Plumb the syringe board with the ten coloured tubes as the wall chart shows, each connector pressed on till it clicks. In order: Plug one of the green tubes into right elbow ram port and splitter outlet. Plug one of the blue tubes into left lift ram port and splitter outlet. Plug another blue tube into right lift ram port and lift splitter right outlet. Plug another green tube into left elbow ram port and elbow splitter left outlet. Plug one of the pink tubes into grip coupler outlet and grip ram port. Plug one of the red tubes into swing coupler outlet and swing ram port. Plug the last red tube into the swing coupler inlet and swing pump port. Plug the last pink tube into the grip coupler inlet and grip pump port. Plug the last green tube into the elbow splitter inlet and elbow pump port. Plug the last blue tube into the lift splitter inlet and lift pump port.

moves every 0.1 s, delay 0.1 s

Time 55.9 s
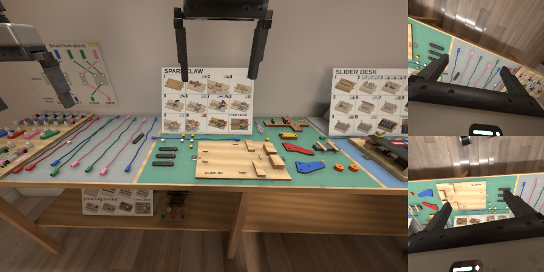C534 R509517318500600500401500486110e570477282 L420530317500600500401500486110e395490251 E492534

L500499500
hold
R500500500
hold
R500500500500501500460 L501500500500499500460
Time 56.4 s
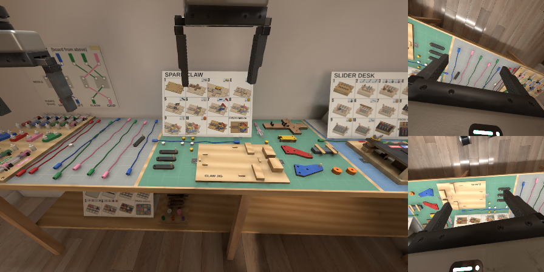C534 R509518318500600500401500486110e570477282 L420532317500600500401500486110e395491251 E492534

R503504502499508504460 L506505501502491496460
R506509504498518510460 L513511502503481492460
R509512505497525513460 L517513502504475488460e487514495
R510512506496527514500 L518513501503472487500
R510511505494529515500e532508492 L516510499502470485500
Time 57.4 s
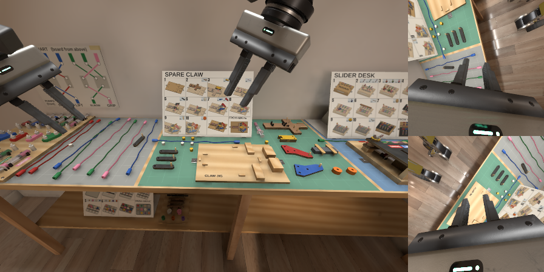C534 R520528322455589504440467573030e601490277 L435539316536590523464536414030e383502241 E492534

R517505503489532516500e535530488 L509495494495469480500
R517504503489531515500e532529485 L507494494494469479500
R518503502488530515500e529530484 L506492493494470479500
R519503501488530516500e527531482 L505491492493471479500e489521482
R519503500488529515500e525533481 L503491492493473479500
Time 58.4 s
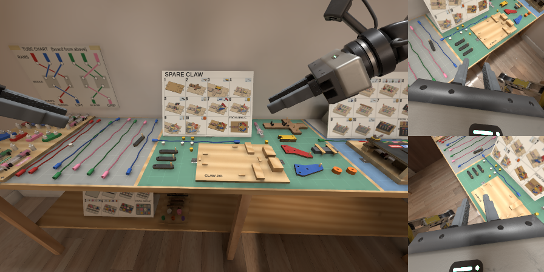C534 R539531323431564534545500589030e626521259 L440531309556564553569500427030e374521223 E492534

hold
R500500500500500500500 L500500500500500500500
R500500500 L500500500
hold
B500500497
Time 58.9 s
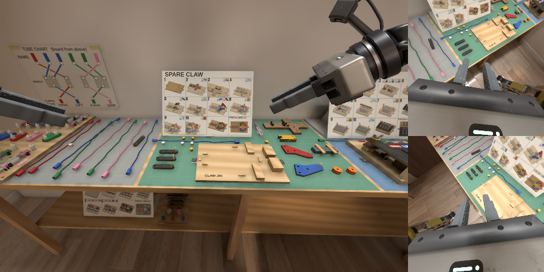C534 R539531323431564535545500589030e627521259 L440531309556564553569500427030e374521222 E492534

B500500491
B500500484
B500500477
B500500469
R501500500 B500500462
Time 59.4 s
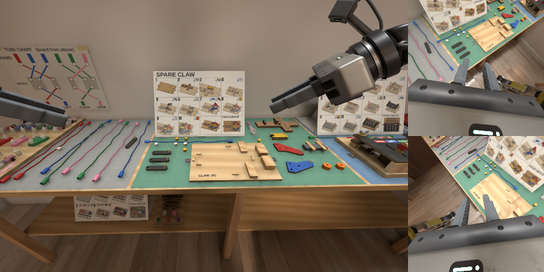C534 R539531323431564535545500589030e627521259 L440531309556564553569500427030e374521222 E492534

L501500501 B500500456
B500500450
B500500444
B500500439
B500500434
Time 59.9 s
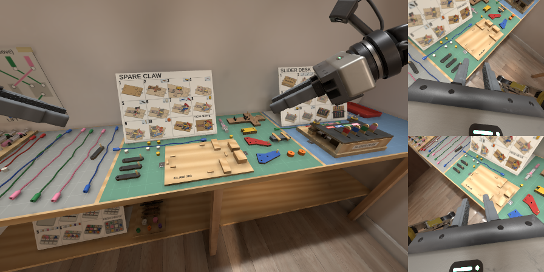C534 R539531323431564535545500589030e627521259 L440531309556564553569500427030e374521223 E492534

B500500430
L501500500500501500500 B500500426
B500500423
R501500500 B500500420
B500500418
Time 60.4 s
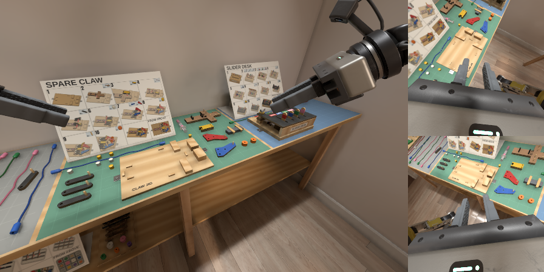C534 R539531323431564534545500589030e627521259 L440531309556564552568500427030e374520223 E492534

B500500417
B500500417
B500500417
B500500417
B500500419
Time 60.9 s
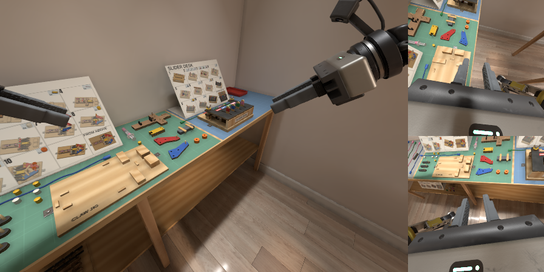C534 R539531323431564535545500589030e627521258 L440531309556564552568500427030e374520223 E492534

B500500421
B500500424
B500500427
B500500430
B500500434
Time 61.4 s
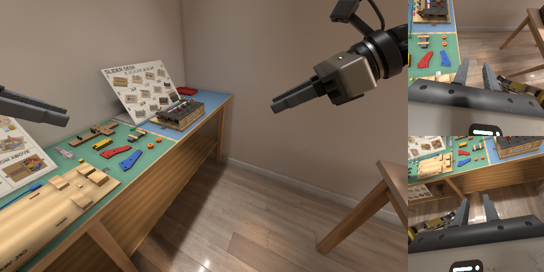C534 R539531323431564535545500589030e627521258 L440531309556564552568500427030e374520223 E492534

R499500500 B500500440
B500500446
L499500499 B500500451
B500500457
B500500464
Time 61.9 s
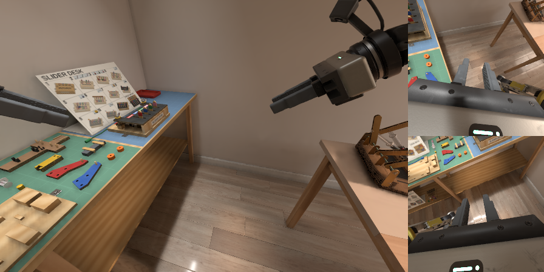C534 R539531323431564535545500589030e627521259 L440531309556564552568500427030e374521223 E492534

B500500471
R499500500 B500500478
L499500500 B500500485
R499500500 L499500500500499500500 B500500493
B503500498
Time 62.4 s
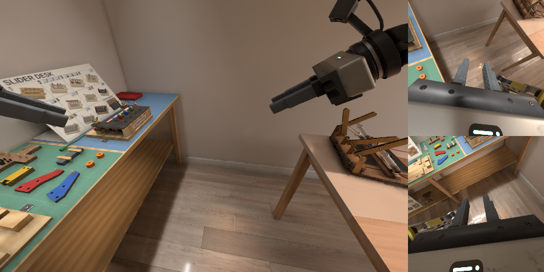C534 R539531323431564535545500589030e627521259 L440531309556564552568500427030e374521223 E492534

B509500500
B519500500
B529500500
B538500500
B545500500
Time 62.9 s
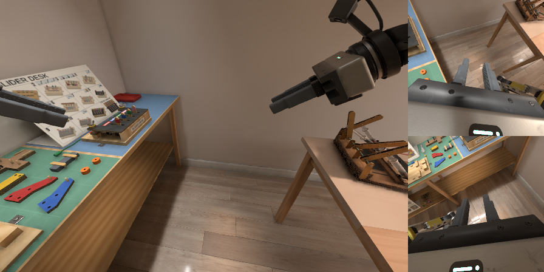C534 R539531323431564535545500589030e627521259 L440531309556564553569500427030e374521223 E492534

B552500500
B558500500
B562500499
B566500499
B568500500
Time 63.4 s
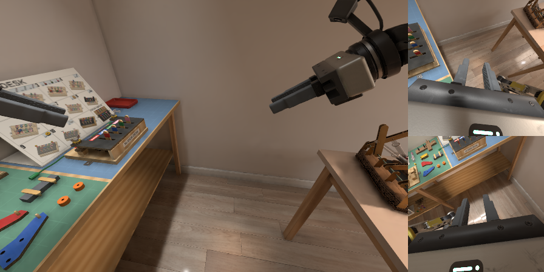C534 R539531323431564535545500589030e627521259 L440531309556564553569500427030e374521223 E492534

B569500500
B568500500
B566500500
B563500500
B558500500
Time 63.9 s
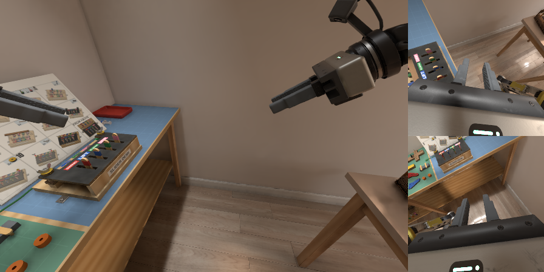C534 R539531323431564534545500589030e627521259 L440531309556564552569500427030e374521222 E492534

B553500500
B546500499
B538500499
B530500500
B521500500
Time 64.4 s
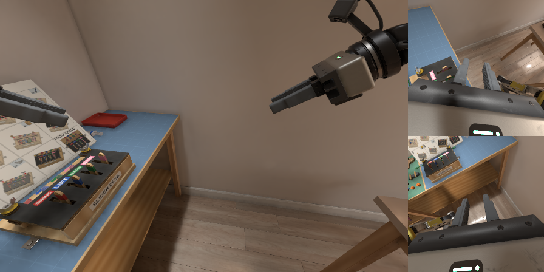C534 R539531323431564534545500589030e627521259 L440531309556564552569500427030e374521222 E492534

B511500500
B504500503
L500499498 B503500513
B507500528
R499500501 B511500543
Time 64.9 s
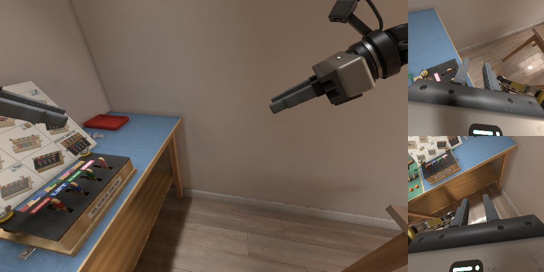C534 R538531323431564535545500589030e626521259 L440531309556564553569500427030e373521223 E492534

L499500500 B515501555
R499500500 L499500500 B517501564
B519501569
L499500500 B519501570
B518501568
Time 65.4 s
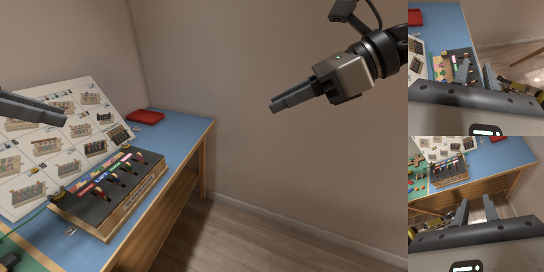C534 R538531323431564534545500589030e626521259 L439531309556564553569500427030e373521222 E492534

R499500500 B516501563
R500500500 B513501554
L501500500 B510501541
B507500527
B503500512
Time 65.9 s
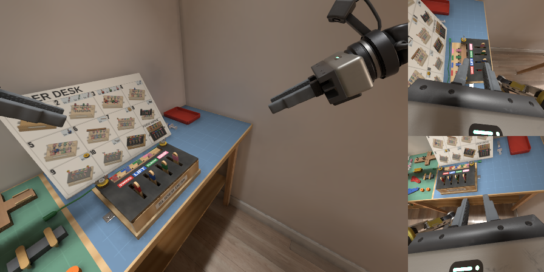C534 R538531323431564534545500589030e627521259 L440531309556564553569500427030e374521222 E492534

R502500499 L502500501
L501500500
hold
hold
hold
E501501
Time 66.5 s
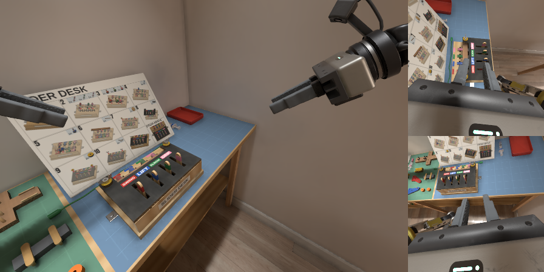C534 R539531323431564535545500589030e627521259 L440531309556564552569500427030e374521222 E492534

E516507
E542518
E568530
E578534
E565529
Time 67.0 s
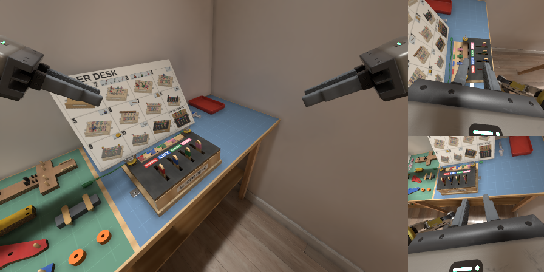C540 R560529313441564549564500577030e631519230 L460528322566564538550500413030e376519253 E505540

hold
hold
hold
hold
hold
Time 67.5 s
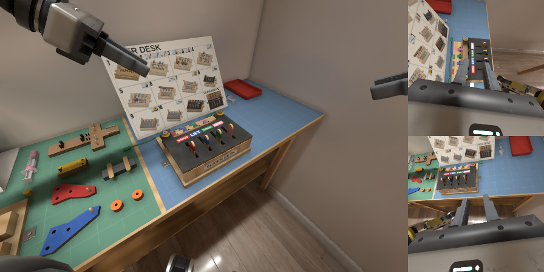C544 R571527305448564557574500567030e630518213 L473527327571564529538500407030e381517270 E513543

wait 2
L491512501496500509492
L481524502491500519500
L475532504488499525500e511485515
L471536504487499529500e514482518
L469538504486499531500
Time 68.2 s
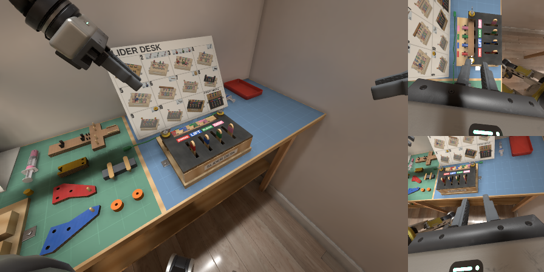C544 R571527305448564557574500567030e630517213 L463540328544588517539499408022e385511276 E513543

L468538504485499533500
L467538504485499533500
L467536504485499534500
L465535504485499536500e537481531
L465533505485499537500e542486533
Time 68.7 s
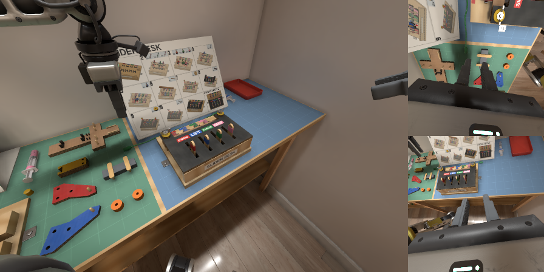C544 R571527305448564557574500567030e630518213 L445560331482598489542498409022e400501290 E513543

L470532505487499532500e538497531
L479532503491500523500e529506525
L489532501496500512500e515513517
L497531500e502520511
L500528501e498520508
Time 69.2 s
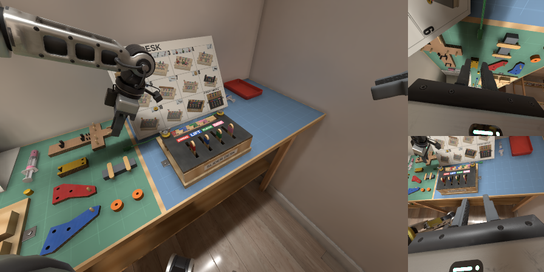C544 R571527305448564557574500567030e630518213 L435577332449583476543500410022e412505302 E513543

L500523501e500514506
L500513500e501505503
hold
hold
hold
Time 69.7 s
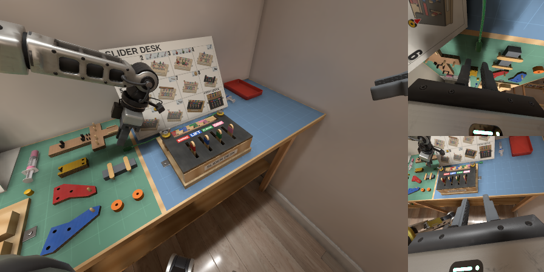C544 R571527305448564557574500567030e630518213 L435584332449583476543500410022e412508304 E513543

L501510501499502500504e500509503
L502519501499503501500e501517506
L502520501e503517507
L501516501e504509505
L501513501500501500500e503505503
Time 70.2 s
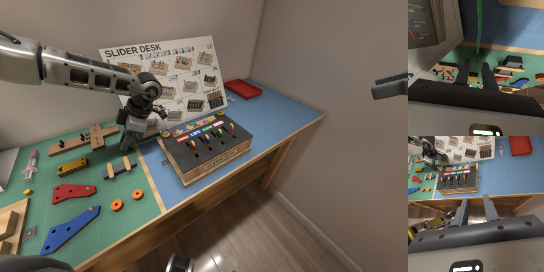C544 R571527305448564557574500567030e630517213 L436591333448582477540500409026e413514306 E513543

L500510500
L500507500
L500505500e498507501
L500505500
L500505500500499499474
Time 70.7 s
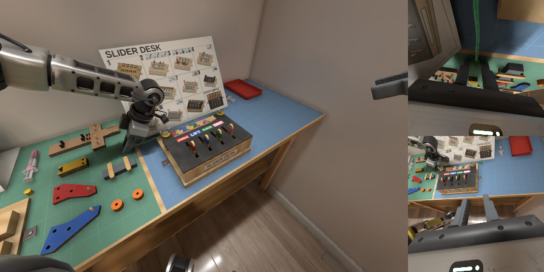C544 R571527305448564557574500567030e630518213 L436594333447582477540500408026e413517307 E513543

hold
L499505500500500500500
hold
hold
hold
L500503500500500499512
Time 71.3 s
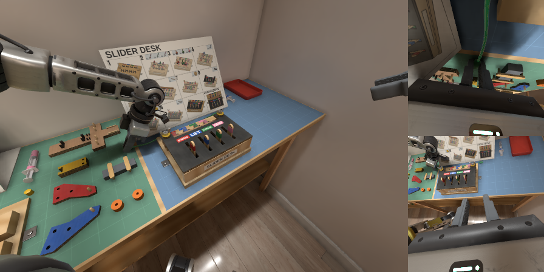C544 R571527305448564557574500567030e630518213 L436594333447582477540500408012e413517307 E513543

L500500500
L499492499
L496484498501500499500
L495481497
L495483497500499499500
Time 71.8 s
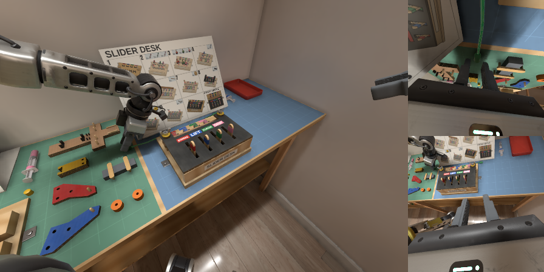C544 R571527305448564557574500567030e630518213 L435589332448583478540500408024e410514305 E513543

L498490499500499499500
L500496500
hold
hold
L499497500500507501497
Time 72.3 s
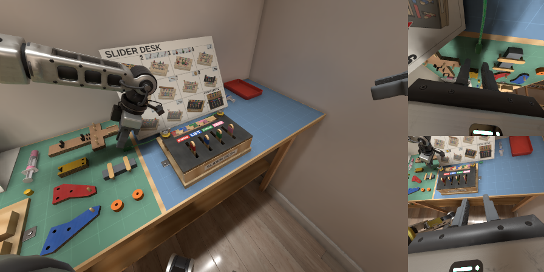C544 R571527305448564557574500567030e630518213 L435586332450583477540500409024e409513304 E513543

L499493501500512501500
L499494500500509501500
L500498500
hold
hold
hold
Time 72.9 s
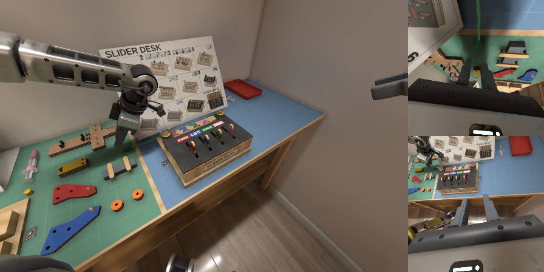C544 R571527305448564557574500567030e630518213 L434584332446583484529500404021e409512303 E513543

hold
L500500501500499499500
hold
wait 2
L503510501499499501506
L505518503
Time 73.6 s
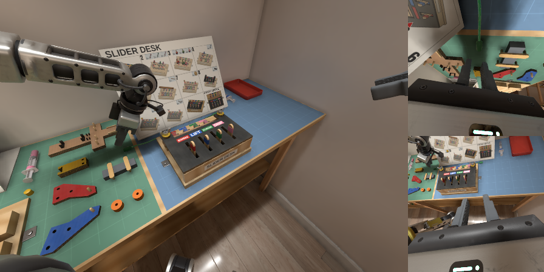C544 R571527305448564557574500567030e630518213 L435584332447583483530500405025e409513304 E513543

L505520503499500502500
L503516502
L501513500
L500510500
L500508500
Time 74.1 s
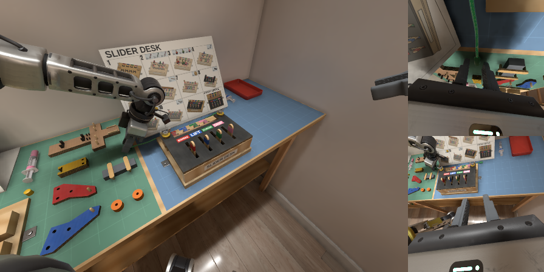C544 R571527305448564557574500567030e630518213 L436593333445582482531499405027e413517307 E513543

L500506500
hold
L500505500500500499473
hold
hold
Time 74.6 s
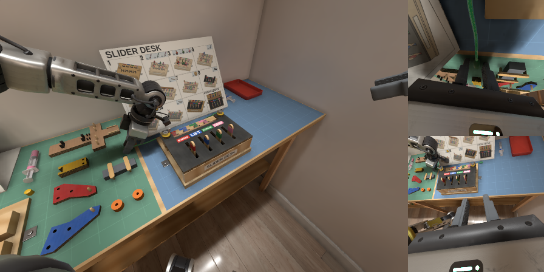C544 R571527305448564557574500567030e630518213 L437594333445582482531500405013e413517307 E513543

hold
hold
hold
L500503500500500500512
L500500500
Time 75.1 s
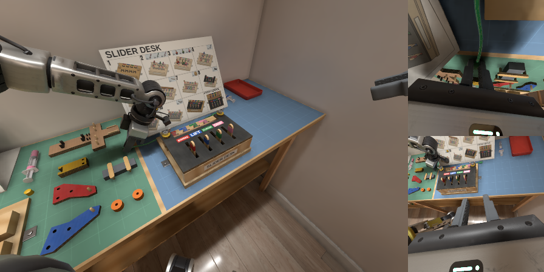C544 R571527305448564557574500567030e630518213 L437594333445582482531500405012e413517307 E513543

L498493499500500499500
L496484496500500498500e493489493
L495480497501500498500e490489491
L496483498e491492492
L498490499500500499500
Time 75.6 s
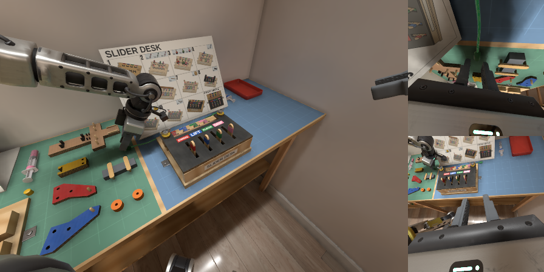C544 R571527305448564557574500567030e630518213 L435588332447583483530500405024e409513304 E513543

hold
hold
L500500500
L499499500500500500497
L498496500500501500500
L497493500500501501500
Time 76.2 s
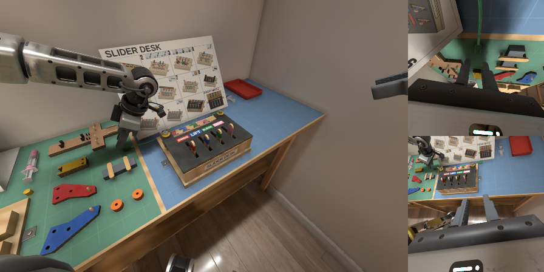C544 R571527305448564557574500567030e630517213 L434585332447583483530500405021e409512303 E513543

hold
hold
L500500500
hold
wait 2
L500500499500494500500
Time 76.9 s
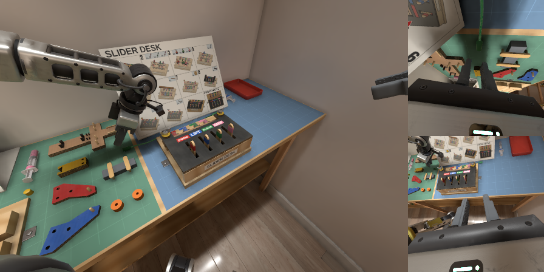C544 R571527305448564557574500567030e630517213 L434584332446583483530500404021e408512303 E513543

L501500499501490499500
L501500500501493499500
L500500500
hold
hold
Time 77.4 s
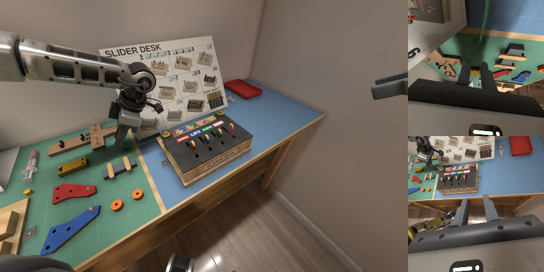C544 R571527305448564557574500567030e630517213 L434584332449583479539500408021e408512303 E513543

L502509501499500501504
L504518502499500502500
L504520502499501502500
L503517501
L501513500
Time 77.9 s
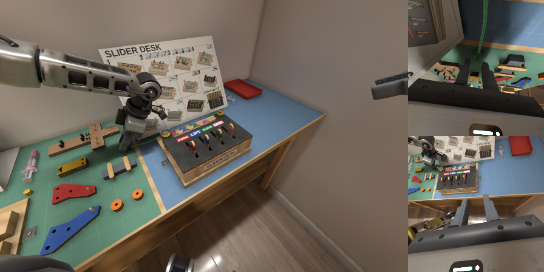C544 R571527305448564557574500567030e630517213 L436591332447582478538500408025e412516306 E513543

L500510500
L500508500
L500506500
hold
L500505500500500500475
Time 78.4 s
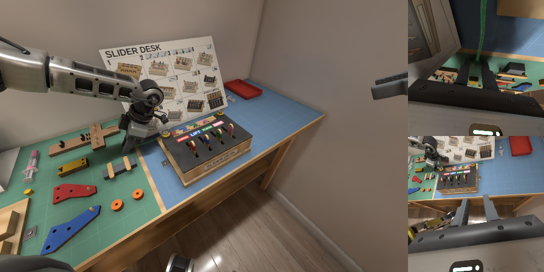C544 R571527305448564557574500567030e630518213 L436594333446581478538500408025e413517307 E513543

hold
hold
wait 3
L499503500500500499512
L499500500
L498493499501500499500
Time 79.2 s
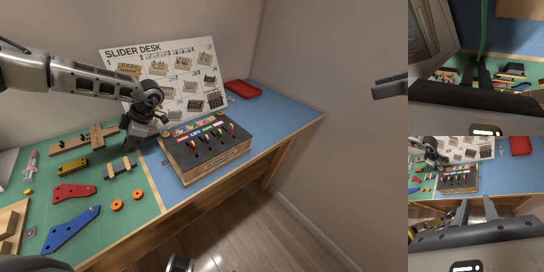C544 R571527305448564557574500567030e630517213 L436594332447582478538500408012e413517307 E513543

L496484498501500498500
L496480498501500498500
L496483499501500498500e493491493
L498490500e497493496
hold
